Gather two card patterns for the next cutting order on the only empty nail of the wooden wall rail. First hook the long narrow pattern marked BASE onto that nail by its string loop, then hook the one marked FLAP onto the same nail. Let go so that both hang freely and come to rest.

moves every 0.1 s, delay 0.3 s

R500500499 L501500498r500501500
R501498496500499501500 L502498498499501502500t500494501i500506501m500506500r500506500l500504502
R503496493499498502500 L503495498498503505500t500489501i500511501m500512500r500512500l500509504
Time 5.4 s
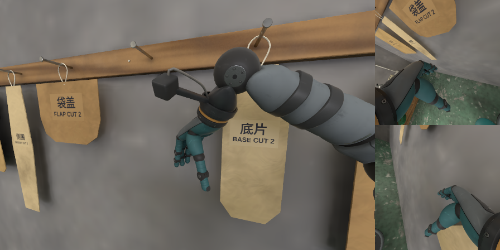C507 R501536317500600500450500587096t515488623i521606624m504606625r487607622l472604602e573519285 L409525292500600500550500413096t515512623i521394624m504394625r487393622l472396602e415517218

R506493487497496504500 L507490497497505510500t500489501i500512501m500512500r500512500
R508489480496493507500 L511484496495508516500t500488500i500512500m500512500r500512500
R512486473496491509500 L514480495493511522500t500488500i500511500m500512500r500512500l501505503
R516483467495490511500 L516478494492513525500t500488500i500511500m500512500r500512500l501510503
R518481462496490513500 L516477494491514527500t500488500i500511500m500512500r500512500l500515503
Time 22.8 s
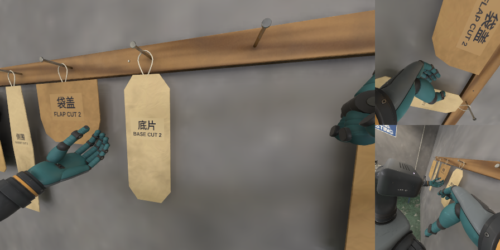C507 R536509257443582499432454557096t515488623i521606624m504606625r487607622l472604602e597538272 L431522336548420537499457410040t515481624i522425625m504426626r488425622l472423610e398555230

L489521517492505481500
L494505517494503486500
L498492515496502491500
L501483512498501496500
L503480510
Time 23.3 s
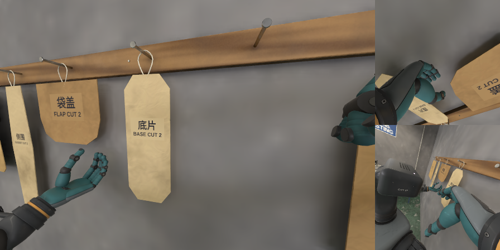C507 R536509256443582499432454557096t515488623i521606624m504606625r487607622l472604602e597538272 L422536346519414548469449420040t515481624i522425625m504426626r488425622l472423610e400560236

L502484506
L501489503
hold
hold
L499499498
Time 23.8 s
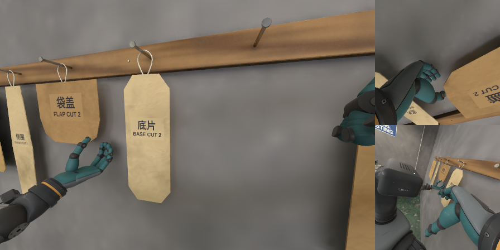C507 R536509256443582499432454557096t515488623i521606624m504606625r487607622l472604602e597538272 L423528352516414549467448421040t515481624i522425625m504426626r488425622l472423610e404555241

hold
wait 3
L500500498
L501500498
hold
L500500498
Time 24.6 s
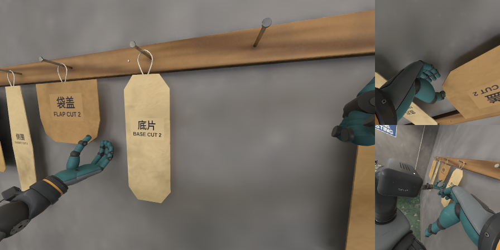C507 R536509256443582499432454557096t515488623i521606624m504606625r487607622l472604602e597538272 L423528352516414549467448421040t515481624i522425625m504426626r488425622l472423610e404555242

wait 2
L499496499502500500500t500494500i499505500m500506500r500505500l500503500
L498491499504499499500
L497485500507497498500t500494500m500506500r500505500l500503500
L496480501510496498500t500496500i500505500m500506500r500505500l500504500
L495476501513495498500t500496500m500506500r500505500l500504500
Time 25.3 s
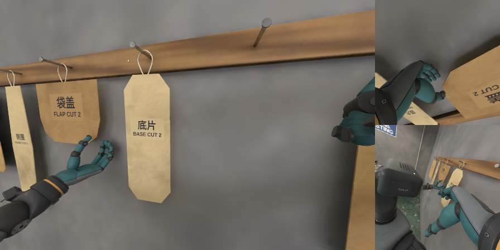C507 R536509256443582499432454557096t515488623i521606624m504606625r487607622l472604602e597538272 L423527352516413547467450420034t515478624i521428625m504429626r488428622l472425610e405555243

L495474501514495497500t500496500i500505500m500506500r500505500l500504500
L496477501512495497500t500496500i500505500m500506500r500505500l500506500
L496482501510495497500t500496500i500505500m500506500r500505500l500506500
L497488500509496498500t500496500i500505500m500506499r500505500l501506499
L499493499507496499500t500496500i500505500m500506499r500505500l501507499
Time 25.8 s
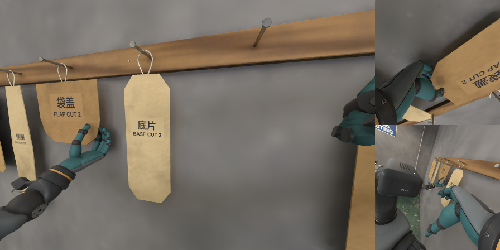C507 R536509256443582499432454557096t515488623i521606624m504606625r487607622l472604602e597538272 L420514353509405529472470409019t515471624i521435625m504438626r488435622l472431610e411558250

L499498498504497499500t500495500i500505500m500506500r500505500l500506500
L499499498503497499500t499495500i500505500m500505500r500505500
L500499498504497499500t499495500i500505500r500505500l500505500
L501500499504497499500i500505500r500505500l500506500
L501500499504497500500t500496499i500502499r500507500l500508500
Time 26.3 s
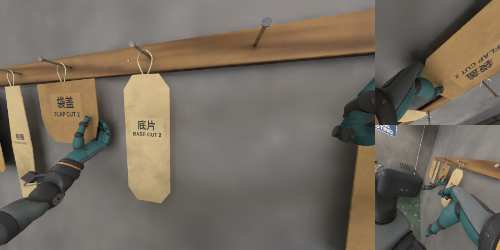C507 R536509256443582499432454557096t515488623i521606624m504606625r487607622l472604602e597538272 L419510353504401517479483404004t516464625i521443625m504448625r488443622l472441609e415559255

L500499498504497500500t501490496i500504498m501504498
L499497498503497501500t501484493i500507496m501505497
L498494497503498503500t501484493i499508496m500506497
L499492497504499505500t501484494i499509496r501503498
L499491496503499506500
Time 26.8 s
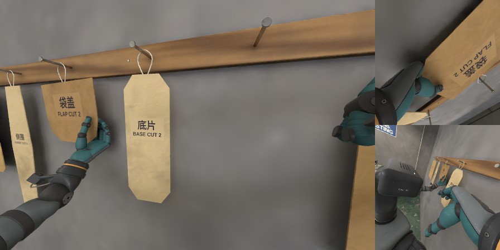C507 R536509256443582499432454557096t515488623i521606624m504606625r487607622l472604602e597538272 L419510354503400509484490402000t516461624i521446625m504449625r487452622l472450609e419561258

L499492496502499506500i500509497
L499493496502500504500m501505498r500501500
L501496497501500503500
hold
L501499496
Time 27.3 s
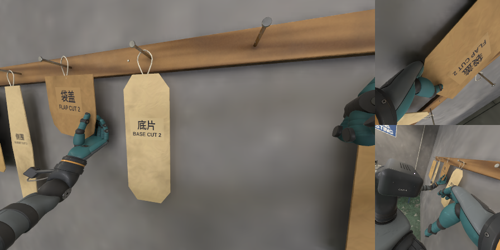C507 R536509256443582499432454557096t515488623i521606624m504606625r487607622l472604602e597538272 L419506353512401505487494401000t516460624i521446625m503450625r488453621l472451609e424558261

Lt499485494r500502499
hold
hold
L501499495
L501499494
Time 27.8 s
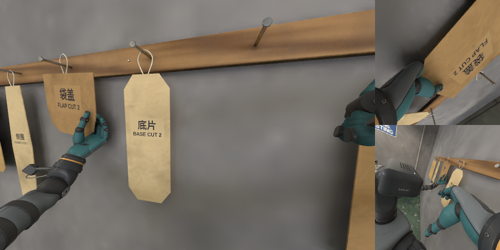C507 R536509256443582499432454557096t515488623i521606624m504606625r487607622l472604602e597538271 L419505353513401504487494401000t517460624i521446625m504450625r487453622l472451609e424558261

hold
hold
hold
L500500494t498485494i499510496m501506497r501502499
L498501491500499500500
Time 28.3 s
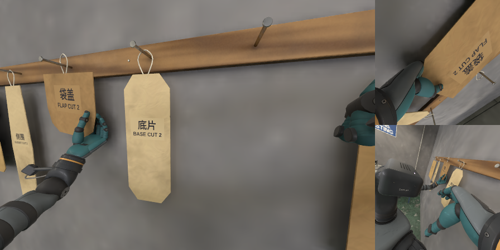C507 R536509256443582499432454557096t515488623i521606624m504606625r487607622l472604602e597538271 L419505353513401505487494401000t517460624i521446625m504450625r487453622l472451609e423558260

L496502487499498500500
L495503482499498500500
L494502477499497499500
L494500474499496499500
L496499472498496499500e477503475
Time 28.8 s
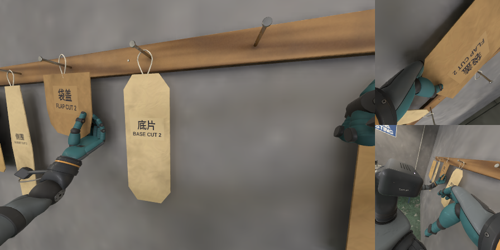C507 R536509256443582499432454557096t515488623i521606624m504606625r487607622l472604602e597538271 L417506349512401506489492401000t517460624i521446625m504450625r488454621l472451609e415559255

L501497472498496499500
L511497474498496499500
L520498477499497499500
L530498480
L539498483500499500500
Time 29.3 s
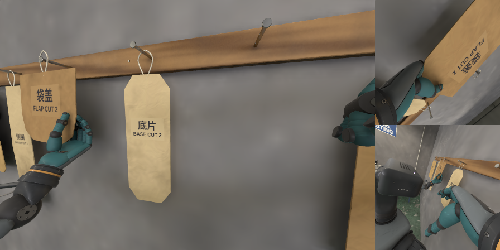C507 R536509256443582499432454557096t515488623i521606624m504606625r487607622l472604602e597538272 L418506335508401512496488401000t516461624i521446625m504450625r488454621l472451609e403563242

L545499486e505496507
L548499487t497485494r500501500e508493511
L549499486
L548500486
L548499486
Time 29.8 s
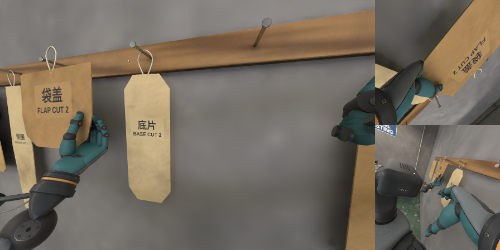C507 R536509257443582499432454557096t515488623i521606624m504606625r487607622l472604602e597538272 L439505327507401513498487401000t516461624i521446625m504450625r488454621l472451609e404562242

L548499486
L548499486
L548499487
L548499487e530492523
L547499486e531492521
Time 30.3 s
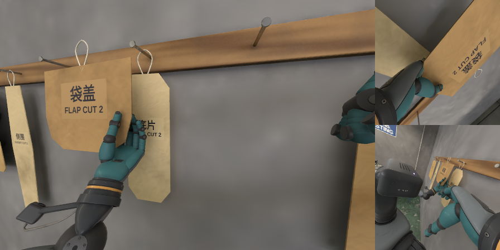C507 R536509257443582499432454557096t515488623i521606624m504606625r487607622l472604602e596538272 L467505321507401513498487401000t516461624i521446625m504450625r488454622l472451609e413560253

L541499487e530495518
L534500489e527496514
L523499492e521494509
L514499495e514493505
L506499496e507495502
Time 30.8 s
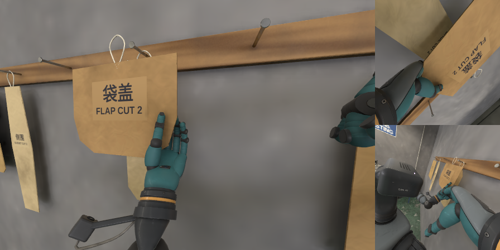C507 R536509256443582499432454557096t515488623i521606624m504606625r487607622l472604602e596538272 L491506315507401512498487401000t516461624i521446625m504450625r488454622l472451609e429557264

L502500497e503498501
hold
hold
hold
hold
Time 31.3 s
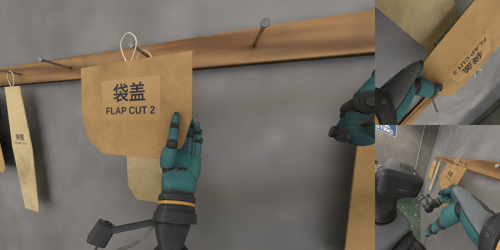C507 R536509256443582499432454557096t515488623i521606624m504606625r487607622l472604602e596538272 L495506314507401512498487401000t516461624i521446625m504450625r488454622l472451609e433555265

L498499499
L498499500
L498499500
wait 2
L500499499501500500500e502497500
L500499501502499500500e504493500
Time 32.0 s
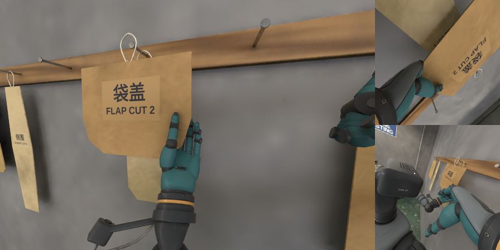C507 R536509256443582499432454557096t515488623i521606624m504606625r487607622l472604602e596538272 L494506314507401512498487401000t516461624i521446625m504450625r488454622l472451609e432555265

L501499504503499500500e506493501
L501500507504499500500e507496502
L501500510504499500500e509499503
L503500513503500500500
L503501514
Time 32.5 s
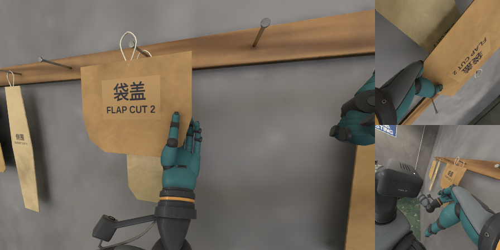C507 R536509256443582499432454557096t515488623i521606624m504606625r487607622l472604602e596538272 L495506316506401509499491400000t516461624i521446625m504450625r488454622l472451609e434552266

L503504513
L503507510
L502508506e506510504
L500506503
L500504501
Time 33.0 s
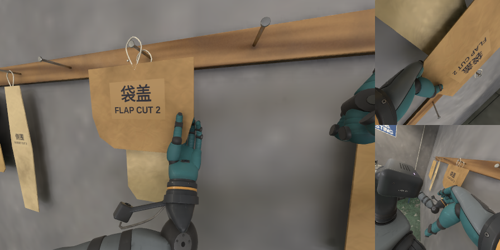C507 R536509256443582499432454557096t515488623i521606624m504606625r487607622l472604602e596538272 L497507324506400505499495400000t516461624i521446625m504450625r488454622l472451609e439554267

hold
hold
hold
L499499498501499500500t498493497i500504498m500503498
Lt500499500i500501500m500501500r500501500
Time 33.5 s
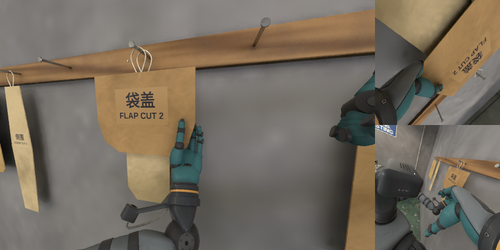C507 R536509256443582499432454557096t515488623i521606624m504606625r487607622l472604602e596538272 L497510326506400506499494400000t516461624i521446625m504450625r488454622l472451609e440556268

L500500498t500501500i500499500m500499500r500499500l500499500
Lt500501500i500498500m500498500r500498500l500498500
Lt500501500i500497500m500497500r500497500l500497500
Lt499502500i500497500m500497500r500496500l500496500
Lt499508500i500492500m500489500r500488500l500490500
Lt499513500i500487500m500487500r500476502l500482500
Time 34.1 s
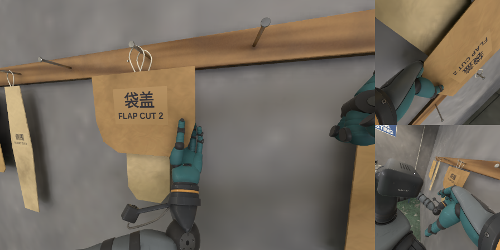C507 R536509256443582499432454557096t515488623i521606624m504606625r487607622l472604602e596538272 L497510326506400505500495400002t516463624i521445625m504449625r488452622l472449609e440557268

Lt499516500i500484500m500485500r500482500l500483500
Lt500510500i500489500m500487500r500491499l500486500
Lt500505500r500494499l501491500
hold
Lr500496500
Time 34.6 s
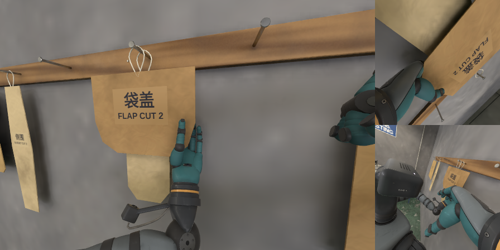C507 R536509256443582499432454557096t515488623i521606624m504606625r487607622l472604602e596538272 L497510326506400505500495400033t515478624i521428625m504432625r488430622l472430609e440557268

hold
hold
hold
L499500497500501500500
L500502497
L501506497499502500500
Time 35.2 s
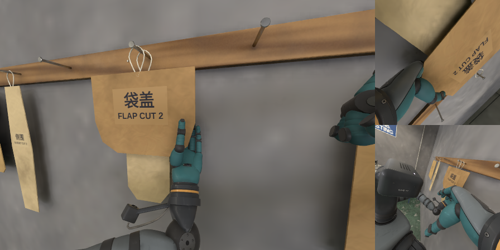C507 R536509256443582499432454557096t515488623i521606624m504606625r487607622l472604602e596538272 L497510326506400505500495400040t515481624i521426625m504426625r488425622l473423609e440557268

L502510497497504500500
L502516496496506499500
L503521495495508499500
L503524494494510499500
L504526493493512498500
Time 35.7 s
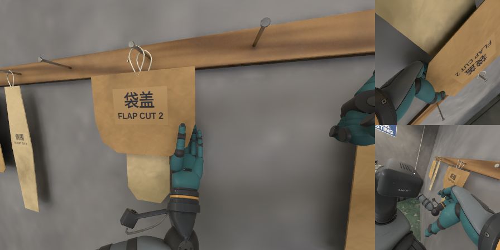C507 R536509256443582499432454557096t515488623i521606624m504606625r487607622l472604602e596538272 L498515325506401509494491401040t515481624i521426625m504426625r488425622l473423609e438559268

L507526489493511498500e492521499
L510524484494509499500e494522498
L512522478496507500500e500523499
L515520472498504500500e506527500
L516518470e511530500
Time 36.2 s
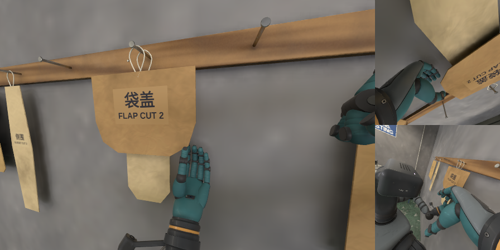C507 R536509256443582499432454557096t515488623i521606624m504606625r487607622l472604602e596538272 L502529321506402521474478406040t515481624i521426625m504426625r488425622l473423609e434568267

L515515472e514532499
L512511477e512530497
L507507484e509521497
L503503490e506511498
L501501495
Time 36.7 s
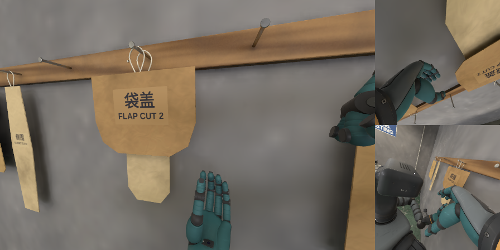C507 R536509256443582499432454557096t515488623i521606624m504606625r487607622l472604602e596538272 L510538308507403523471476407040t515481624i521426625m504426625r488425622l473423609e438585266

hold
hold
hold
hold
hold
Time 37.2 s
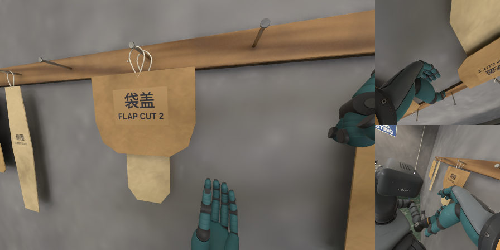C507 R535509257443582499432454557096t515488623i521606624m504606625r487607622l472604602e596538272 L511540305507403522471477407040t515481624i521426625m504426625r488425622l473423609e440588266

hold
hold
hold
hold
hold
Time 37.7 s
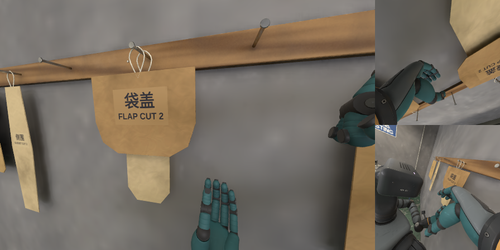C507 R535509257443582499432454557096t515488623i521606624m504606625r487607622l472604602e596538272 L511540305507403522471477407040t515481624i521426625m504426625r488425622l473423609e439588266

done
